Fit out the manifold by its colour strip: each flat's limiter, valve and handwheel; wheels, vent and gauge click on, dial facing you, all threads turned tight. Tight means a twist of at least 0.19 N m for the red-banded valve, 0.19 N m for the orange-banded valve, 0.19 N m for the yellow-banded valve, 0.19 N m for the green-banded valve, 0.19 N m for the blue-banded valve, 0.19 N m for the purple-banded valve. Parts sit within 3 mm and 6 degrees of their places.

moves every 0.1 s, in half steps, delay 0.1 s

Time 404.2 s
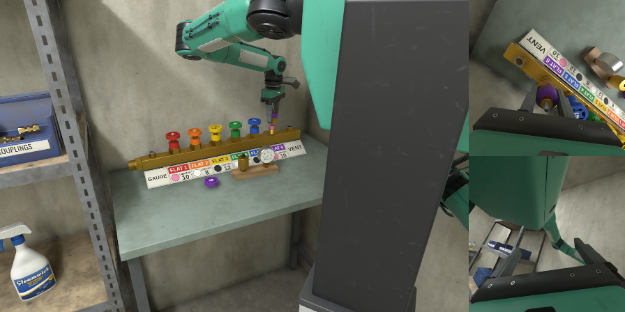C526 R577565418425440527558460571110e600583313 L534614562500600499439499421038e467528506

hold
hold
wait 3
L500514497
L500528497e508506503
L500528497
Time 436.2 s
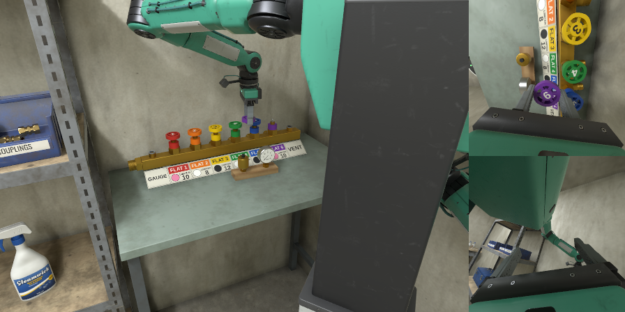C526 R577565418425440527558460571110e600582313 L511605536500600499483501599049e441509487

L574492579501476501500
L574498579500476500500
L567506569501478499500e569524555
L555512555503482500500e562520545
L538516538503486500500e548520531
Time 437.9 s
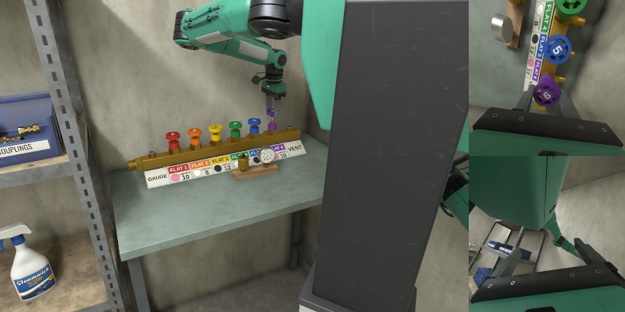C526 R577565418425440527558460571110e600583313 L534608561499600499457500590049e466521508

L501516499
L500520497
L500520497
L500520497
L500522497
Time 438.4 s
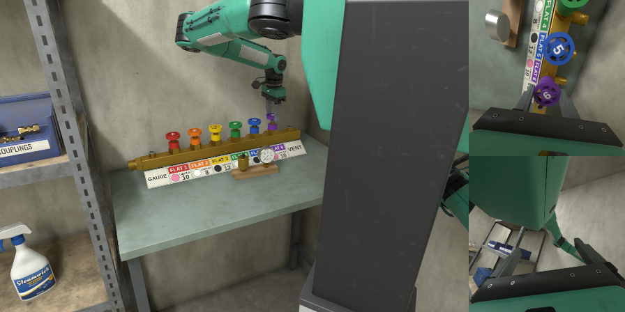C526 R577565418425440527558460571110e600583313 L534613562500600500457500590049e467522508

L500524497
L500528497
L499532496500500500500
L499536496
hold
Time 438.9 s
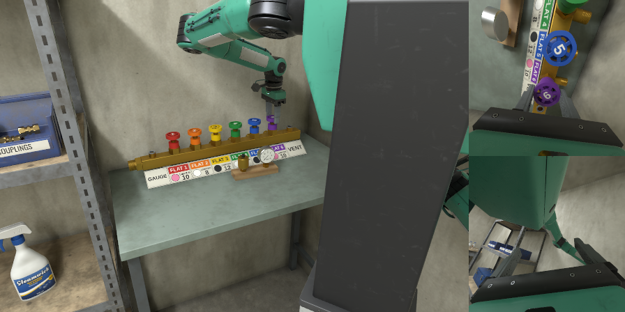C526 R577565417425440527558460571110e600583313 L535615562500600500457500590049e468524508

hold
L499516496
L499496496
L499492496
hold
hold
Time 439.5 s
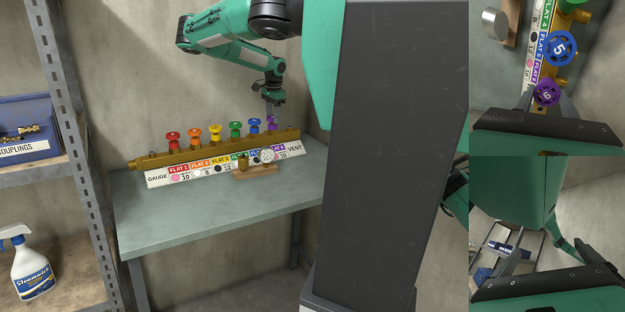C526 R577565419425440527558460571110e600583313 L535615562500600499457501590049e467524508

hold
L501496496
hold
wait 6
L500496497500500500515
hold
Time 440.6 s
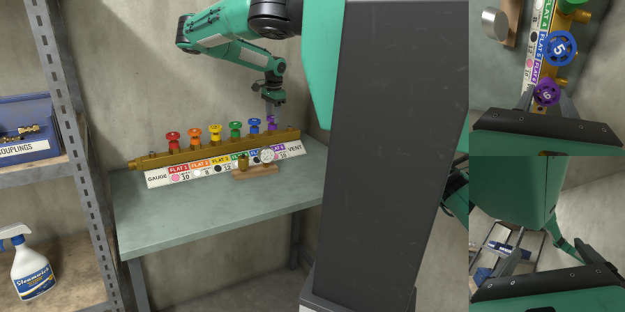C526 R577565418425440527558460571110e600583313 L535615562500600500457500590049e467524508

hold
hold
hold
L503486497
L501464496
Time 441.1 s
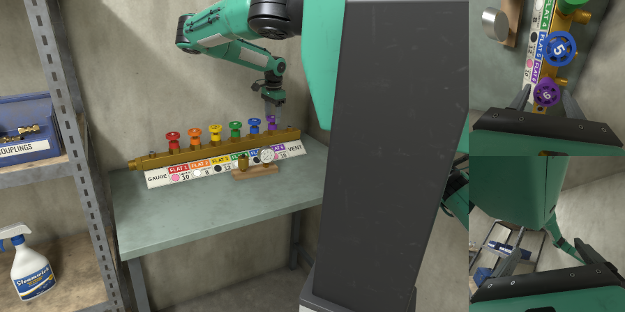C526 R577565418425440527558460571110e600583313 L534615562500600499457501590064e467524508

L490448482500494500500
L477446460499482501500
L463460438500474500500
L452482418500470500500
L445500408500468500500
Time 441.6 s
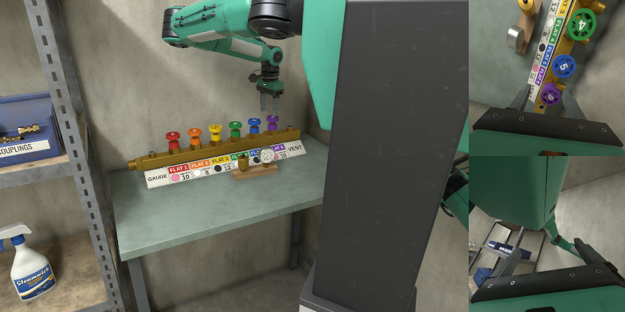C526 R577565418425440527558460571110e600583313 L528604552500600500445500583064e458518503

L443512407500466500500
L446520410500466500500
L447526408499466501500
L447534411499468501500
L449542415500468500500
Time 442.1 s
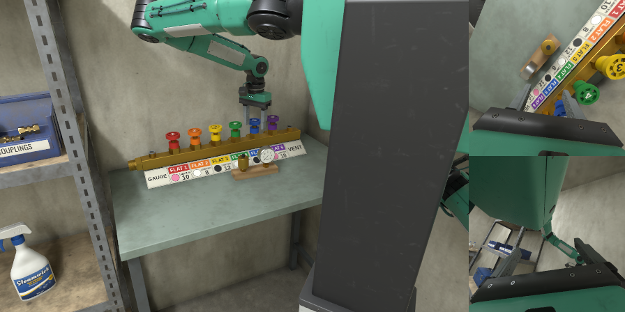C526 R577565418425440527558460571110e600583313 L513609528500600500421500562064e442512488

L456548425500470500500
L467550442499474499500
L479548462499478499500
L489540480500484500500
L496526490500492500500
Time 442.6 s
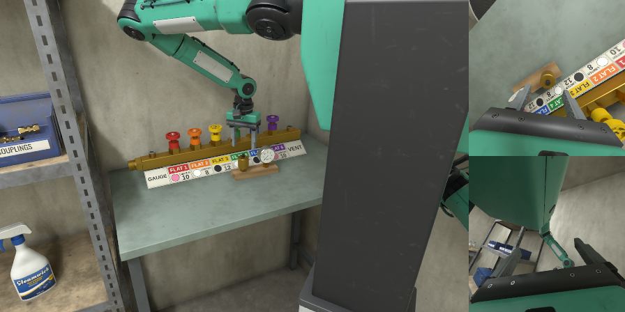C526 R577565418425440527558460571110e600583313 L504622513500600499409501540064e437510482

L499510496
hold
L501498499501500501500
hold
hold
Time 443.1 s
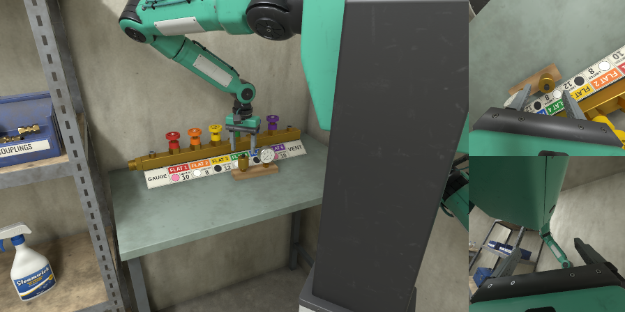C526 R577565418425440527558460571110e600583313 L503625512500600500408500538064e438511482

L501502496
L501524496
L500546497
L501554499e520524523
L501548499
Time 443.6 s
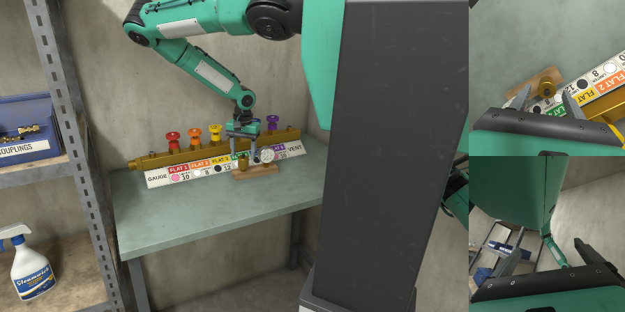C526 R577565418425440527558460571110e600583313 L503632512500600499408500538064e439514484

L501536499
L499524496
L500510497
hold
hold
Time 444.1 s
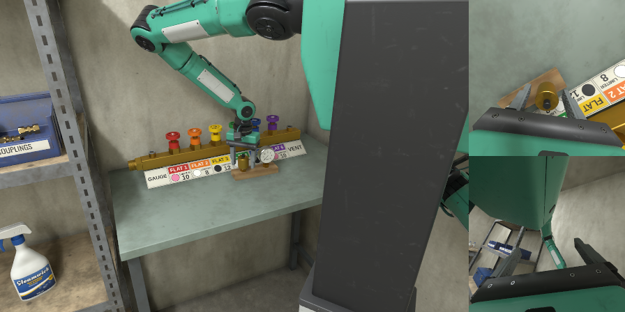C526 R577565418425440527558460571110e600583313 L503639512500600500408500538064e443518487

L500498497
L500498497500500500460
L500498497500500500460
L501498499500500500460
L501498499500500500461
L501494499
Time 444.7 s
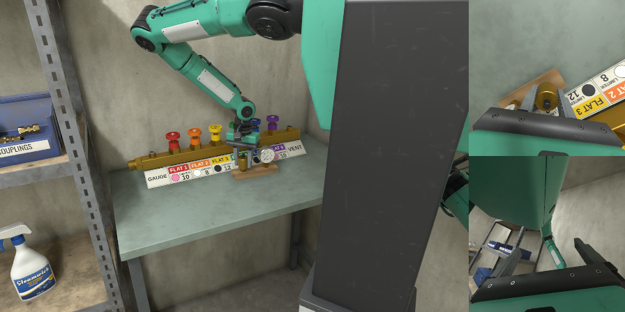C526 R577565418425440527558460571110e600583313 L503639512500600499408500538039e443518487

L501480499
L500460497
L501434499500498500500
L504416501500496500500
L511404508500496500500
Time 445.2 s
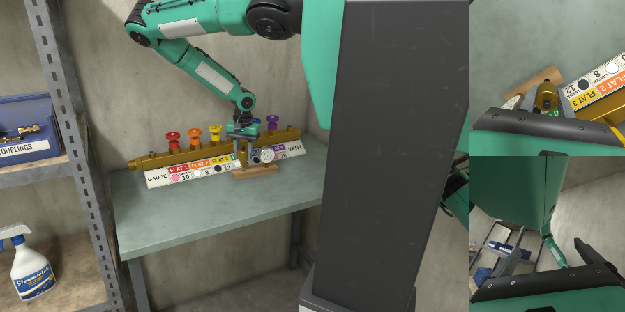C526 R577565418425440527558460571110e600583313 L503632513500600499407500538039e440514485

L520402520500496500500
L531406531500494500500
L541414541500494500500
L548424554500494500500
L555432561500494500500
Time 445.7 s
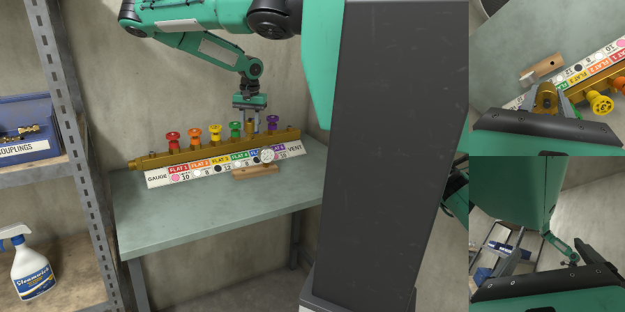C526 R577565418425440527558460571110e600583313 L510607519500600499406500534039e437508482

L561442566500494500500
L562452568500494500500e545516554
L565462570500494500500
L567470575503494500500
L568482573503494500500
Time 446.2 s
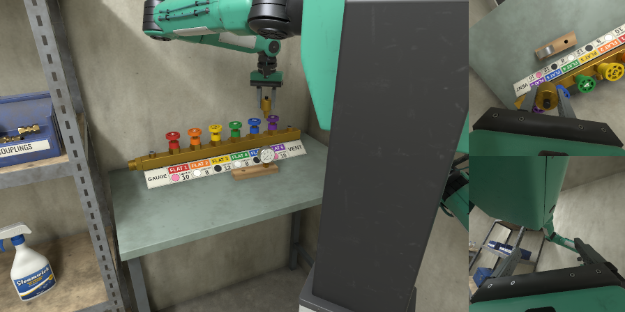C526 R577565418425440527558460571110e600583313 L527593540500600499404500528039e448512494

L568492573500494500500
L567504575500494500500
L565518573503494500500
L562536568503494500500e582528545
L554552559501494499500e578528538
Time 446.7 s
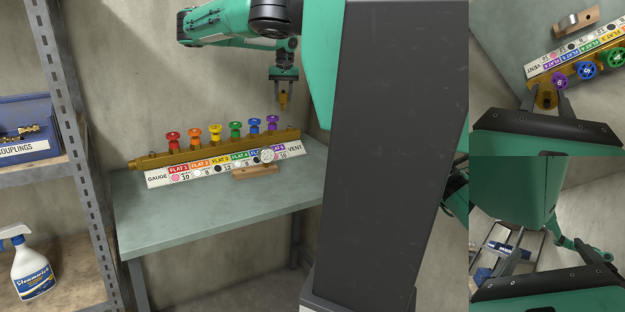C526 R577565418425440527558460571110e600583313 L545594561500600499403500522039e467520509

L540560542501496499500e562528525
L523560525503496500500
L510550510
L504538501
L500518497500498500500
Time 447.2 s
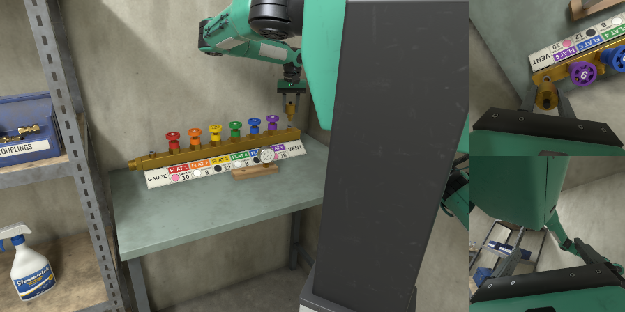C526 R577565418425440527558460571110e600583313 L553610570500600499402500519039e482527515

L500504497
hold
hold
L501504499
L503512500
L501518499
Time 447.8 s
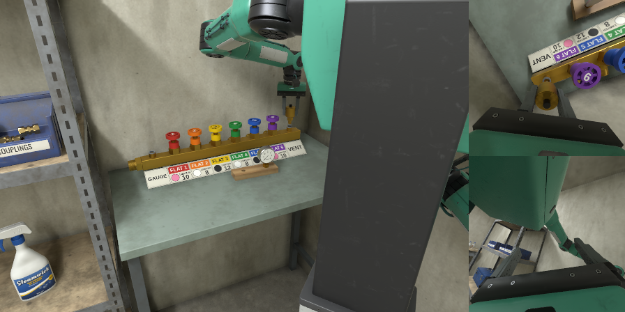C526 R577565418425440527558460571110e600583313 L553612570500600499402500518039e484528515

L500520497
L500524497
L501532499
L503530500
L500528500
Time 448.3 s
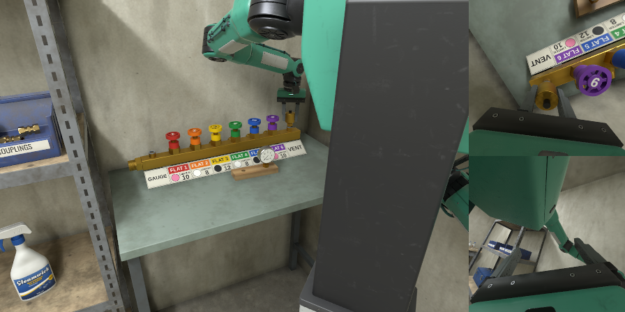C526 R577565418425440527558460571110e600583313 L553618570500600499402500518039e486532515

L501532501
L501536501
hold
hold
L501514501
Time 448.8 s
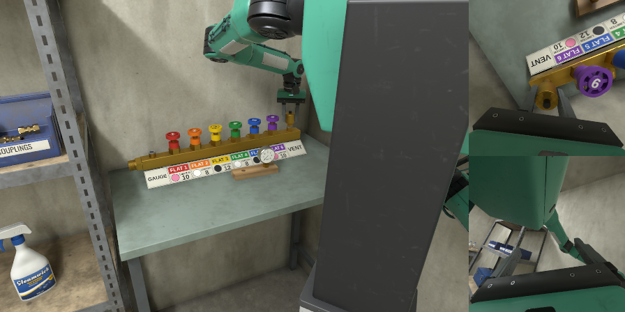C526 R577565417425440527558460571110e600583313 L553619569500600499402500518039e487532515

L501496501
L501492501
L501490501
hold
hold
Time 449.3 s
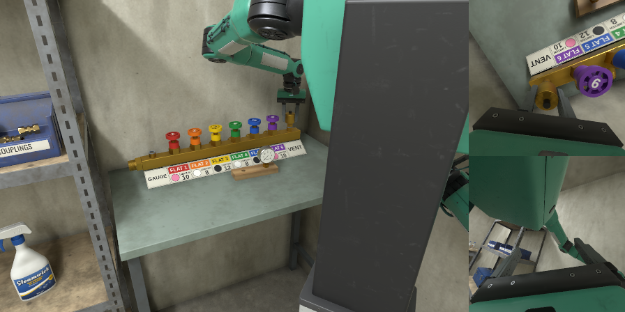C526 R577565418425440527558460571110e600583313 L553619569500600499402500518039e485532514

L500496497
hold
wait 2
L500498497500500500540
L500498497500500500540
L501496496500500500535
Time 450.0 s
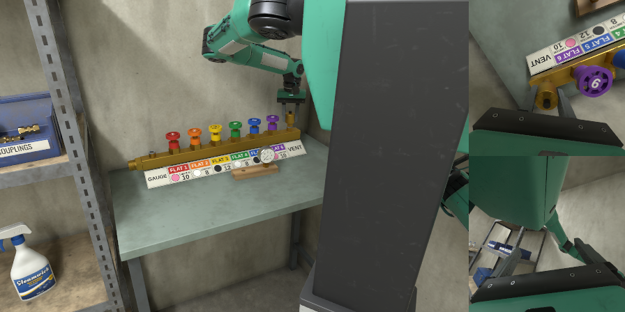C526 R577565418425440527558460571110e600583313 L553619569500600499402500518047e485532514

hold
hold
L501480499
L501456501
L497434494501498499500
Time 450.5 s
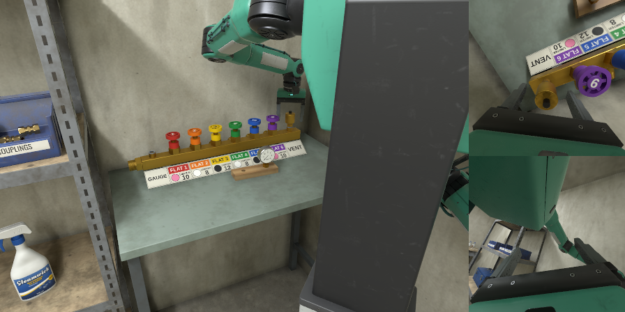C526 R577565418425440527558460571110e600583313 L553617569500600499402500518082e485531514

L493424482500496500500
L476446453500488500500
L459480422500480500500
L446504404500474500500e422482462
L444514400500474500500
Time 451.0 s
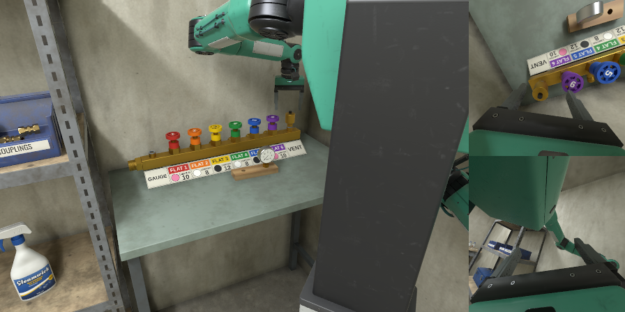C526 R577565418425440527558460571110e600583313 L548604561500600500400500509082e473525511

L447518400500474500500
L450524403499474501500
L450530405499474501500
L450534408499476499500
L453536417499478499500
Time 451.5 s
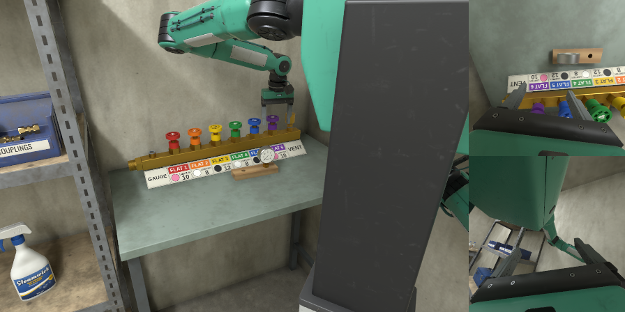C526 R577565418425440527558460571110e600583313 L534610535500600500401500485082e455522499

L462538431500480500500
L477536452500484500500
L487532473500490500500
L496520487499494501500
L499508493
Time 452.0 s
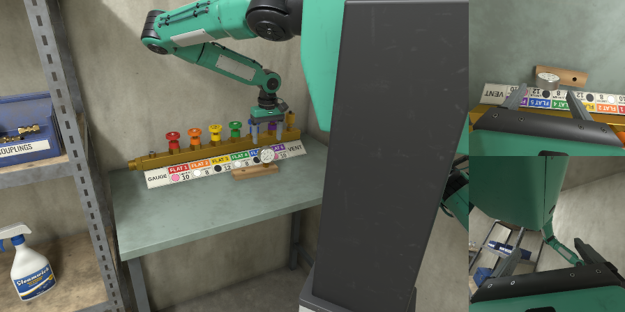C526 R577565418425440527558460571110e600583313 L525620520500600500405500469082e447521492

L500500497500500500500
hold
hold
L501518499
L501544499e514514511
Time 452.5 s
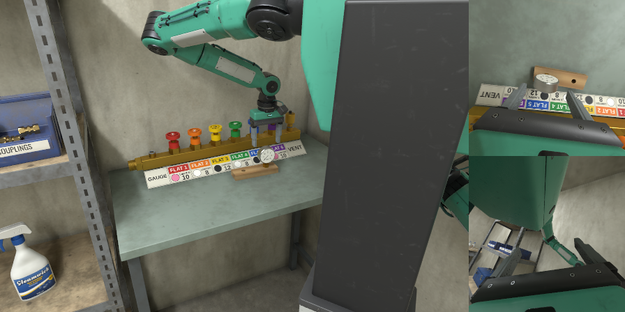C526 R577565418425440527558460571110e600583313 L524621519500600499405500468082e448521492

L501556499
L500550500
L500540497
L500526497
L500514497
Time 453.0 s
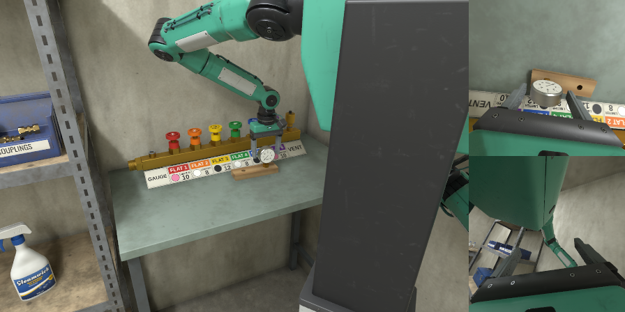C526 R577565418425440527558460571110e600583313 L524634519500600499405500468082e452526495

hold
hold
hold
L501496496500500500460
L501496496500500500460
L501498499500500500460
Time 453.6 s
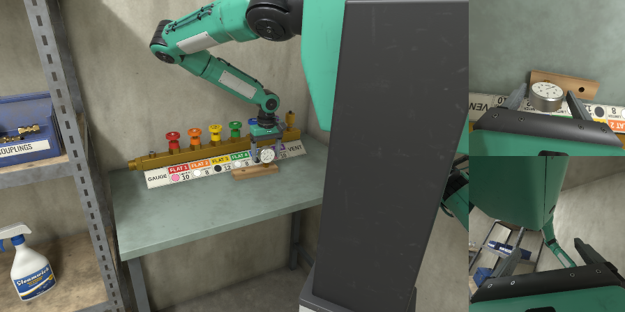C526 R577565418425440527558460571110e600583313 L524636519500600499405500468074e452527495

L500498497500500500490
L501490499500500500490
L501472499501500501490
L497448497
L489424497501500499500
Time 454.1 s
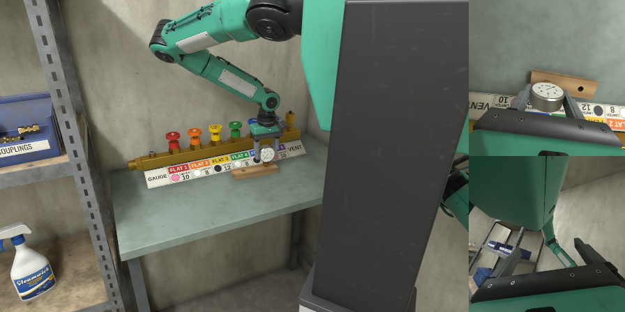C526 R577565418425440527558460571110e600583313 L524634519500600499405499468061e452526495

L475412494
L450412493500498500500
L431416493
L417426493
L409434492500498500500
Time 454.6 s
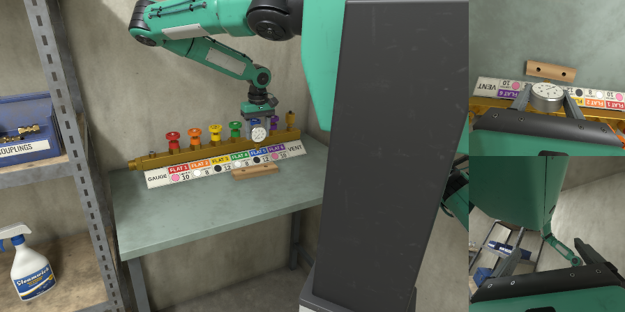C526 R577565418425440527558460571110e600583313 L514612519500600500406500467061e440512485

L407442492
L404448492
L401452492499498501500
L398456492e473448425
L398460492500498500500e476456422
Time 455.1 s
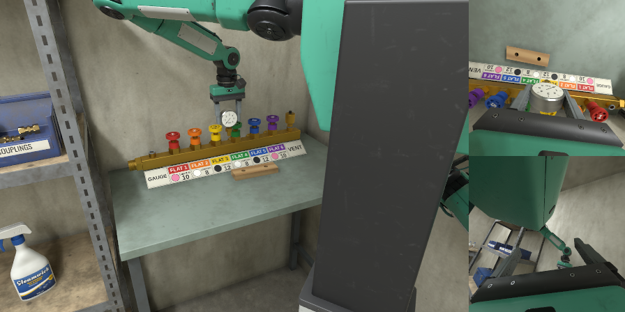C526 R577565418425440527558460571110e600583313 L488597517500600499406500465061e428494465

L395464492
L392470489
L392476492500498503500
L391482493
L390492492500498500500
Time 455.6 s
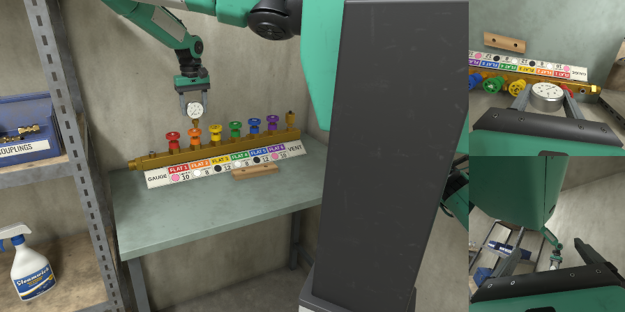C526 R577565418425440527558460571110e600583313 L459589516500600500407500464061e424482447

L392502492500498500500e497492472
L395516492e496504482
L402534493501498501500
L417552493
L442562496500498503500
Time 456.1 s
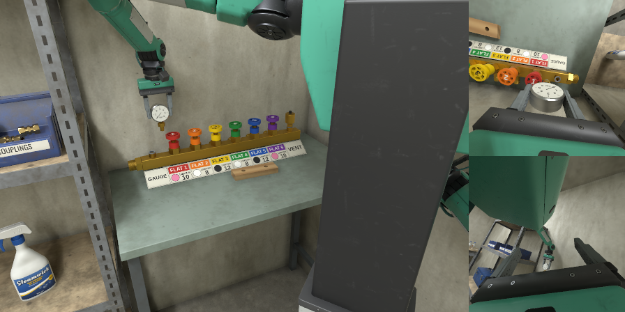C526 R577565418425440527558460571110e600583313 L430592514501600500407500463061e423481441

L467562499
L487552499500498500500
L497534497
L500514497
hold
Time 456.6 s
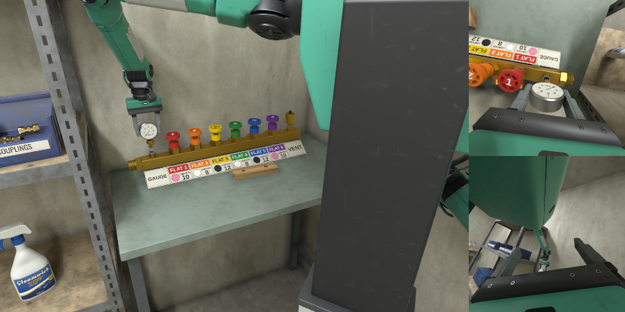C526 R577565418425440527558460571110e600583313 L421607514501600499408500461061e423486448

hold
hold
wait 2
L504496501
hold
hold
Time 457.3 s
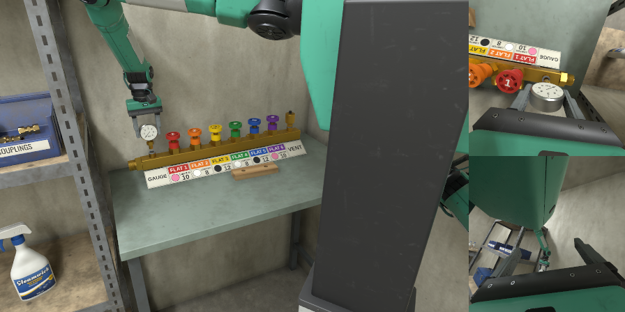C526 R577565418425440527558460571110e600583313 L421608514500600500408500461061e423486448

hold
L503506500
L501516501500502500500
L501520501
L503520500
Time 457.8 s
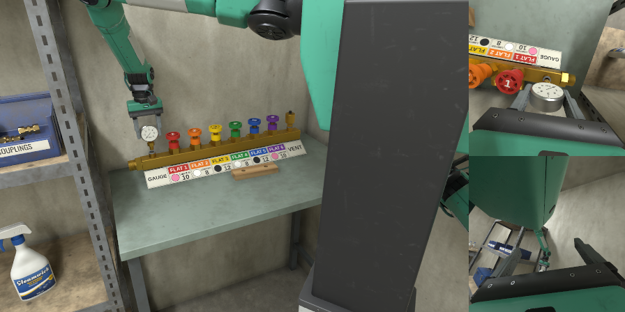C526 R577565418425440527558460571110e600583313 L421610515500600499408500462061e424487450

L501522499
L503530497
L503530500
L503526500
L503530500
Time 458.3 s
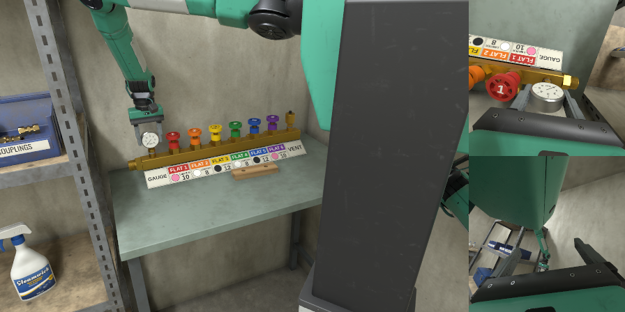C526 R577565417425440527558460571110e600583313 L421616515500600500408500462061e424490454

L503534500
L503534500496500499500
hold
hold
L503512500
